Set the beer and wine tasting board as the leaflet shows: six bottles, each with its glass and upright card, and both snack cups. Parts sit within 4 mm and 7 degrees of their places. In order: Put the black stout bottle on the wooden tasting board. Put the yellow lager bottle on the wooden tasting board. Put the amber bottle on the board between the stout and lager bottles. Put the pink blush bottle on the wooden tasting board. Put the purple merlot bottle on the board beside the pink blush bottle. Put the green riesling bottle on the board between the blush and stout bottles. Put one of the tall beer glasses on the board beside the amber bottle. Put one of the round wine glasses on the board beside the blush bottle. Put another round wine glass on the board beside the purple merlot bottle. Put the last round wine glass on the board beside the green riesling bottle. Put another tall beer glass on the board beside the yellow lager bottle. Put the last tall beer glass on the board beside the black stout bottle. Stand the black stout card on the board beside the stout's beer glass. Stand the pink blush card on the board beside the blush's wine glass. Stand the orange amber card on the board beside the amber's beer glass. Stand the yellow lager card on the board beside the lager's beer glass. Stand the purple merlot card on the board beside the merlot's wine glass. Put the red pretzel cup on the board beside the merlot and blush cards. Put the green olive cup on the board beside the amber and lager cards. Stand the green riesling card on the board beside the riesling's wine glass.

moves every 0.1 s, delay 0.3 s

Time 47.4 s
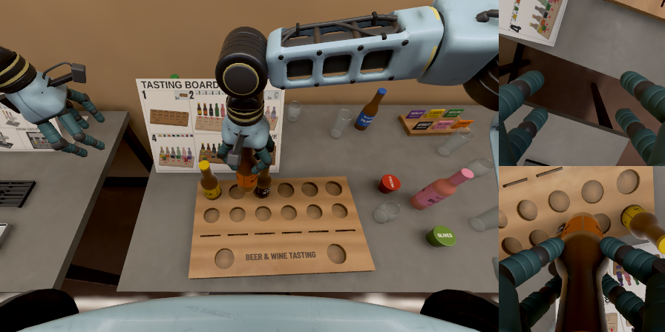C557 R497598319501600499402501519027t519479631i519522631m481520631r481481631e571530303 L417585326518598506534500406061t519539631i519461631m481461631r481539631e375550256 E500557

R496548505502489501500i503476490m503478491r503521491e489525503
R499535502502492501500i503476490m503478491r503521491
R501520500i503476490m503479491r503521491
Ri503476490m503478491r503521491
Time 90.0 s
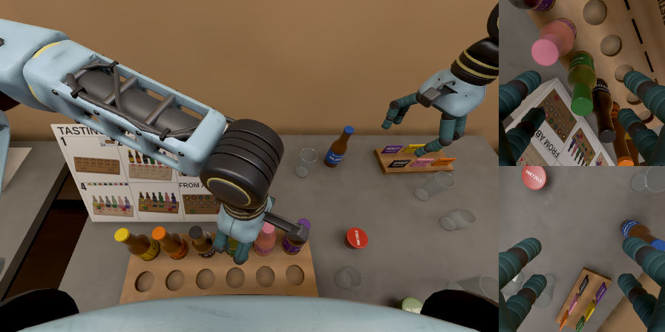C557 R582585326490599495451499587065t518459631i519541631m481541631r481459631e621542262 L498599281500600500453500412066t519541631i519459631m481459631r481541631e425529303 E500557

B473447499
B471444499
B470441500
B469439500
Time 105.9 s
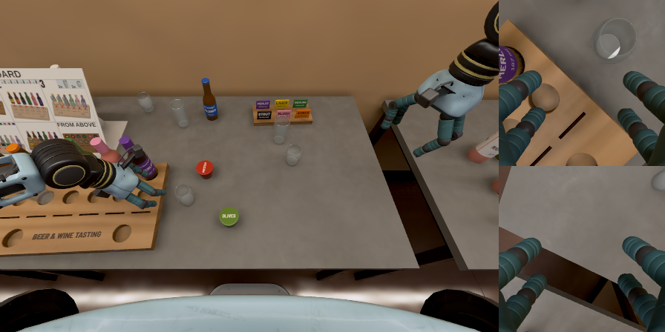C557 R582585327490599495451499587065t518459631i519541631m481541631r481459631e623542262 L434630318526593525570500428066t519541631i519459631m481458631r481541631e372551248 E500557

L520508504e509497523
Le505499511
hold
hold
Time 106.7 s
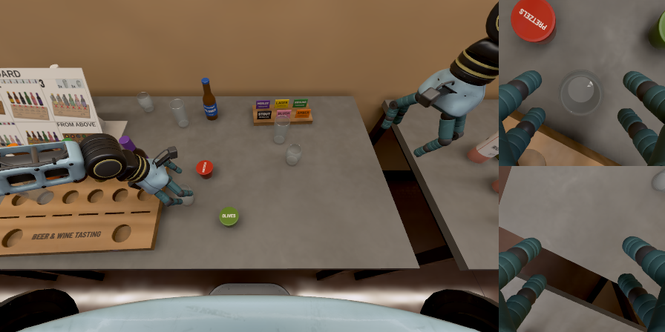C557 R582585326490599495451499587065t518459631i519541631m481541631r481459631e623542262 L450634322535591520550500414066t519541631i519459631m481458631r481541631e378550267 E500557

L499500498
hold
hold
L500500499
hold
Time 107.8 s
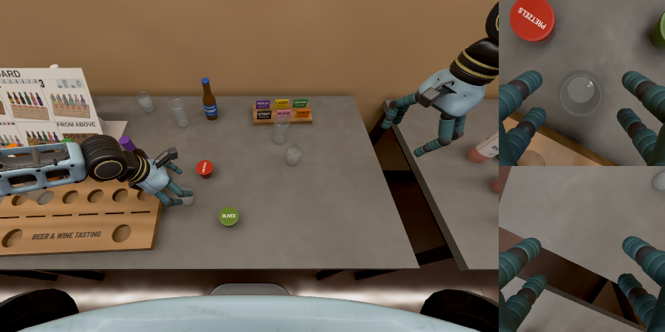C557 R582585326490599495451499587065t518459631i519541631m481541631r481459631e623542262 L450635322535591520550500414062t519539631i519461631m481460631r481540631e378550267 E500557

L500521498t500495500i500505500m500505500r500495500
Lt500495500i500505500m500505500r500495500
L500506499t500495500i500505500m500505500r500495500
Lt500495500i500505500m500505500r500495500
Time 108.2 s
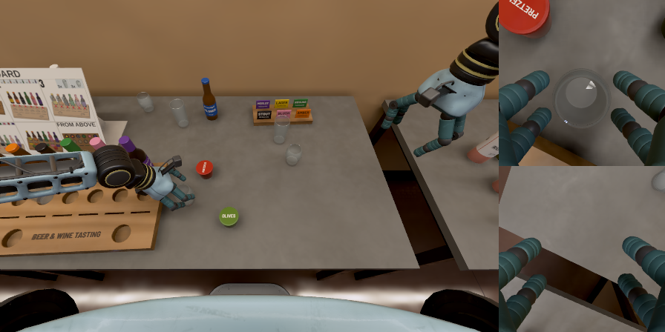C557 R582585326490599495451499587065t518459631i519541631m481541631r481459631e623542261 L450644322535591520550500413050t519532631i519466631m481465631r481534631e379553269 E500557

Lt500494500i500505500m500506500r500495500
Lt500494500i500505500m500501500r500499500
Lt500499500i500505500
Lt500497499i500504499m500506499r500495499
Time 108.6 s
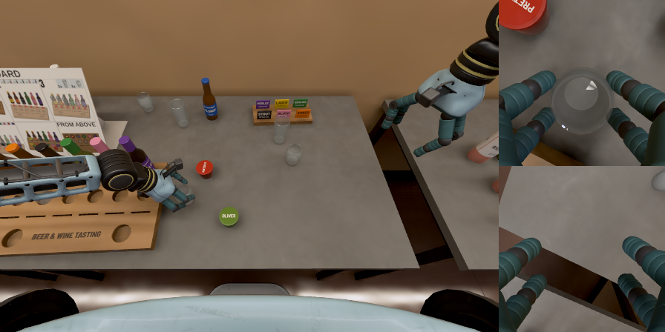C557 R582585326490599495451499587065t518459631i519541631m481541631r481459631e623542262 L450646322535591520550500414039t519527631i519472631m481469632r481530631e380555270 E500557

Lt500494498i500509498m500512498r500489498
L498494499500498500500t500492497i500511497m500514497r500487497
L494484499500494500500
L484473499500488500500
L471467499500483500500
L458467499500479500500i500511497m500513497
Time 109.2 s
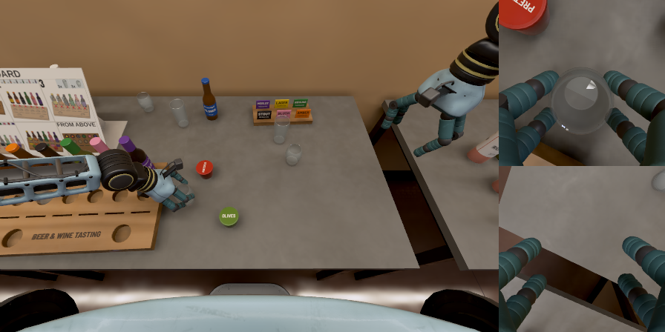C557 R582585326490599495451499587065t518459631i519541631m481541631r481459631e623542261 L450646322535591520551500414034t519524631i519474631m481470632r481528631e380555270 E500557

L450472500500477500500t499492498i500513496m500515496r500487496
L444478500500476500500t499491498i500514496m500516496r500485496
L442482501500476500500i500514496m500517496r500484496
L440486500500476500500t500490498
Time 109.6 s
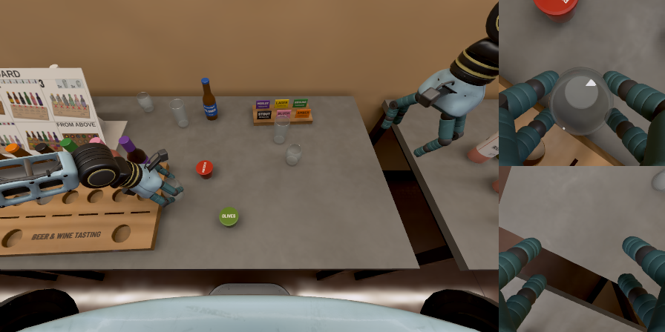C557 R582585326490599495451499587065t518459631i519541631m481541631r481459631e623542261 L441636322531591526565500424034t519524630i519474631m481470631r481528631e375552259 E500557

L440490500500476500500
L440498500500476500500i500514496
L442507500500476501500e501503479
L453516500500479501500e501504489
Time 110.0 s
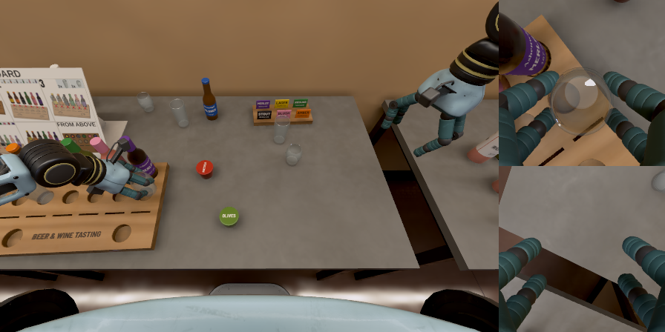C557 R582585326490599495451499587065t518459631i519541631m481541631r481459631e623542262 L425630323524591533581500442033t519524631i519475631m481471631r481528631e372551243 E500557

L470523500500484501500
L485522499500489501500
hold
hold
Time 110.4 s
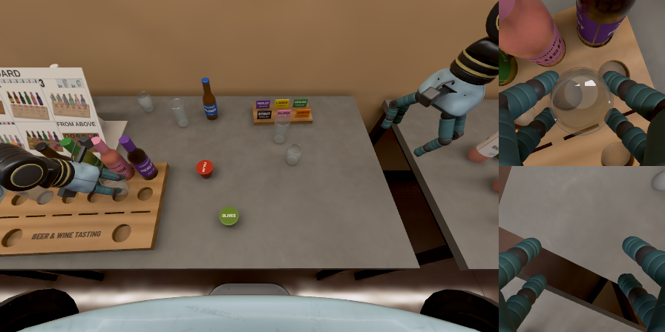C557 R582585327490599495451499587065t518459631i519541631m481541631r481459631e623542262 L403631323513591538595499469033t519524631i519475631m481471631r481528631e372552235 E500557

hold
hold
hold
L501501500499500501500
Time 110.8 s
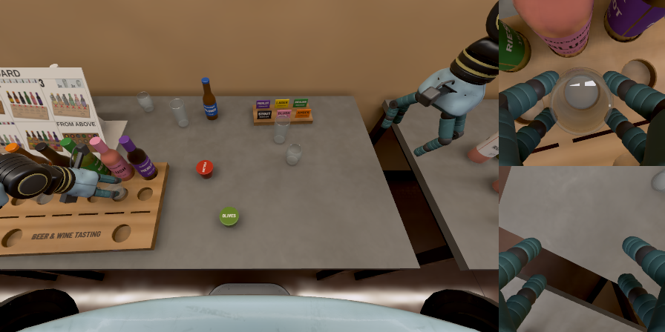C557 R582585326490599495451499587065t518459631i519541631m481541631r481459631e623542262 L399637323509591539598500478033t519524631i519475631m481471631r481528631e372552236 E500557

L501503500498500501500
L501509500498500501500
L501513499
L501514499
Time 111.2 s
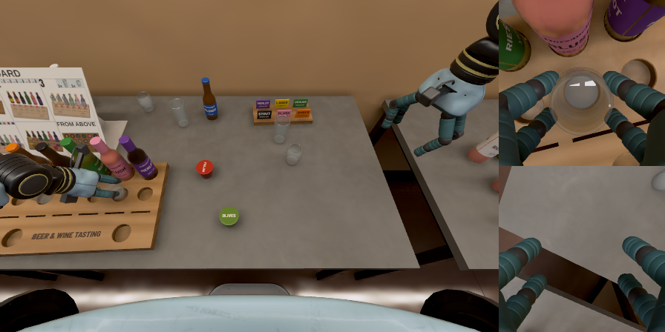C557 R582585327490599495451499587065t518459631i519541631m481541631r481459631e623542262 L399637323509591539598500478033t519524631i519475631m481471631r481528631e372552237 E500557

L500512499
L500507499
hold
hold
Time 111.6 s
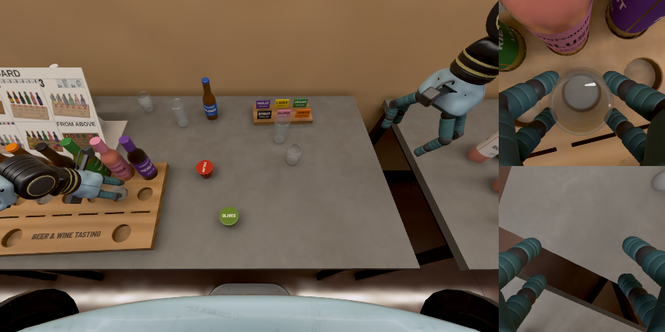C557 R582585326490599495451499587065t518459631i519541631m481541631r481459631e623542262 L399640323508592538598501478033t519524631i519475631m481471631r481528631e372552240 E500557

hold
R494505504500504501500 Lt500493498i500511497m500513497r500489497
R486512509499508502500 L500499499t500498499i500504499m500504499r500496499
R477520516498514504500 Lt500501500i500499500m500499500r500501500
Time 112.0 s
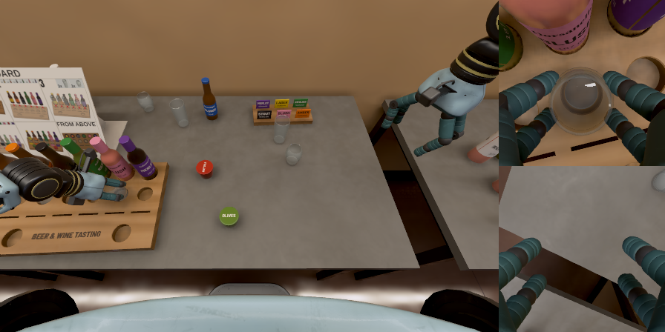C557 R582585326490599495451499587065t518459631i519541631m481541631r481459631e623542262 L399642323508592538598501478033t519524631i519475631m481471631r481528631e372552241 E500557

R471525522498518505500 L500496499t500503500i500497500m500497500r500503500
R467528525498521506500 L500486499t500505500i500495500m500495500r500505500
R465530526499522507500 L500473499t500517500i500484500m500485500r500515500
R464530526500522507500 L502456499499500500500t500515500i500487500m500489500r500512500
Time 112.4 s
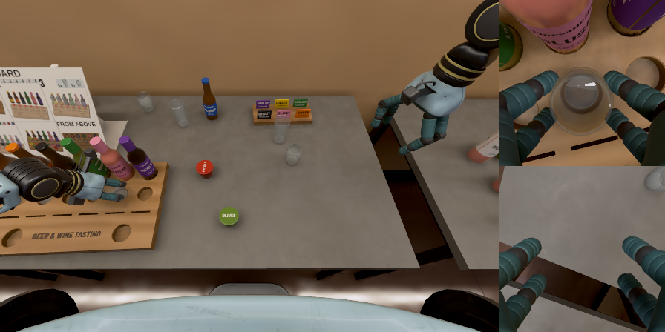C557 R578588329488599495458500591065t518459631i519541631m481541631r481459631e621542265 L399642323508592537598501478035t519525631i519474631m481470631r481529631e372552241 E500557

R464530526500522507500 L504444499498500500500t500510500m500494500r500508500
R464531526500522507500e483507525 L510437501496499500500r500502500
R464532526501522507500e483507523 L517436502495499501500e501499503
R465533525501523507500 L529441505495499501500
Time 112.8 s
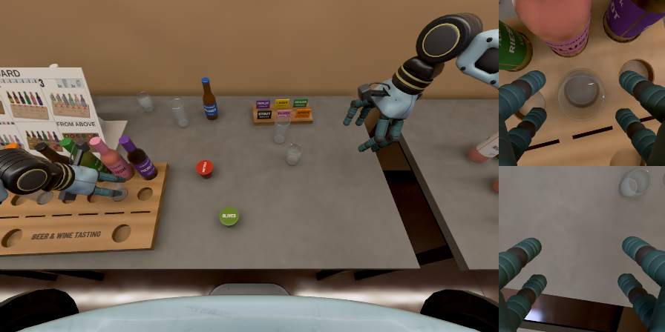C557 R565599339479598496485500599065t518459631i519541631m481541631r481459631e617543274 L399632323508593537598501479063t519540631i519461631m481458632r481541631e372552237 E500557

R465533525502523507500 L538448506495499501500
R467535524503523507500 L540458505495500500500
R468536523503522507500 L536467504496500500500
R471539520503522507500 L524480502
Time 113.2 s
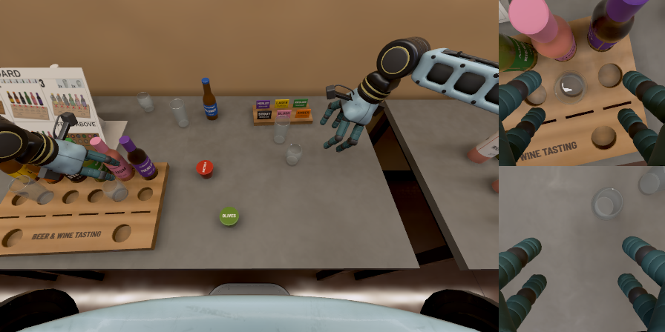C557 R553611349471596502511501599065t518459631i519541631m481541631r481459631e611546283 L406612324506594533598500480065t519541631i519459631m481459631r481541631e372551235 E500557

R474540517503521506500 L513490501
R481538512504518505500
R488533507503514504500e490512507
R495521502e495507503
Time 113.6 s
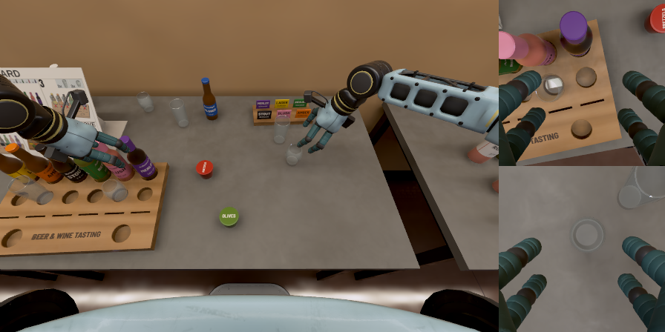C557 R542623357466593512536501593065t518459631i519541631m481541631r481459631e605551289 L416602326506596529598500480066t519541631i519459631m481459631r481541631e372549244 E500557

R499510500502504502500
hold
hold
hold
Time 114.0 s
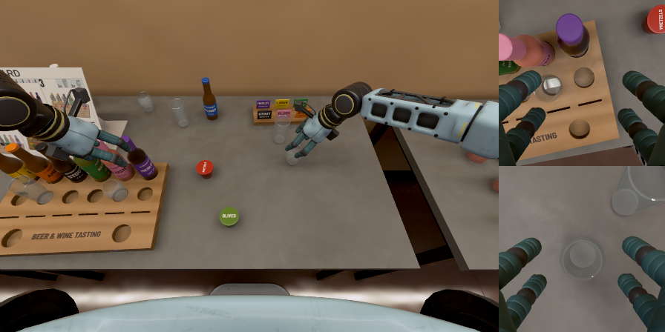C557 R538633359465592519549501587065t518459631i519541631m481541631r481459631e601556291 L417601326506596529598500480066t519541631i519459631m481459631r481541631e372548245 E500557

R500507499t500505500i500496500m500496500r500505500
R500515499
R500523499500501499500t500505500i500496500m500496500r500505500
R500527499t500505500i500495500m500495500r500505500
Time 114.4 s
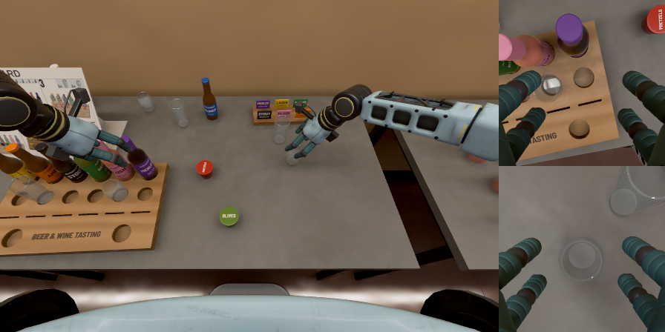C557 R538634360464591520550500587065t518459631i519541631m481541631r481459631e601556291 L417601326506596529598500480066t519541631i519459631m481459631r481541631e372548245 E500557

R500525499t500505500i500495500m500495500r500505500
R501521498t500505500i500495500m500495500r500505500
R501513498t500505500i500495500m500495500r500505500
Rt500505500i500495500m500495500r500505500
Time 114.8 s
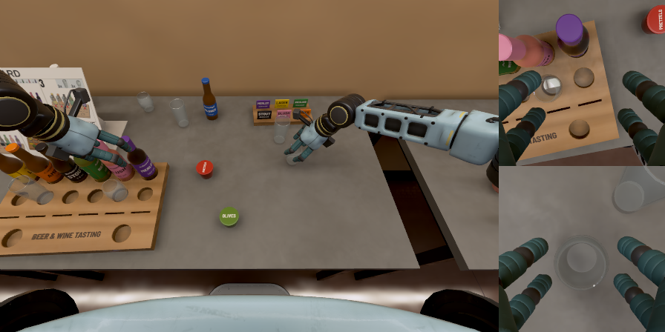C557 R538642360465592520550500586054t518466631i519536631m481536631r481465631e600559292 L417602326506596529598500480066t519541631i519459631m481459631r481541631e372548245 E500557

Rt500505500i500495500m500495500r500505500
R500500499t500505500i500494500m500494500r500502500
Rt500505500i500494500m500499500r500499500
Rt500499500i500494500r500499500
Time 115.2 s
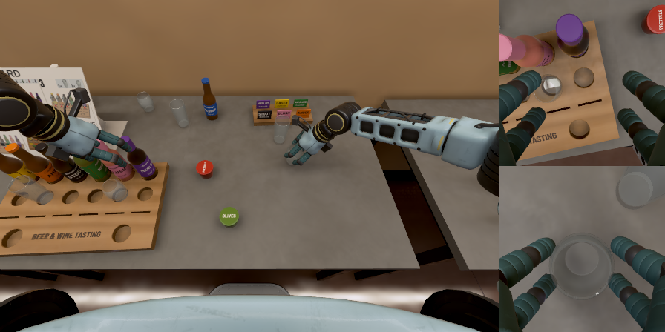C557 R538646360465591521550500586043t518472631i519531631m481531632r481470631e598562292 L417601326506596529598500480066t519541631i519459631m481459631r481541631e372548245 E500557

Rt500502499i500496499m500495499r500505499
Rt500506498i500491497m500488497r500511498
R501495499t500509498i500490497m500487497r500513497
R501487499
R501476499r500511498
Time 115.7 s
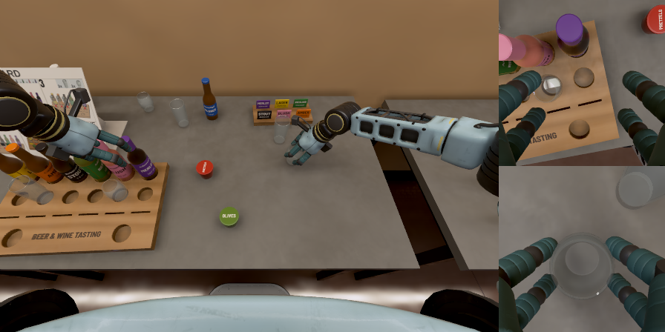C557 R538646360465592521550500586037t518473631i519527632m481530632r481470631e598562292 L417602326506596529598500480066t519541631i519459631m481459631r481541631e372548245 E500557

R500466499e507483498
R500462499i500489497m500488497e507482498
R500464499t500508498i500488497m500486497r500513497e506483498
R500473499t500509497i500486496m500485496r500515496
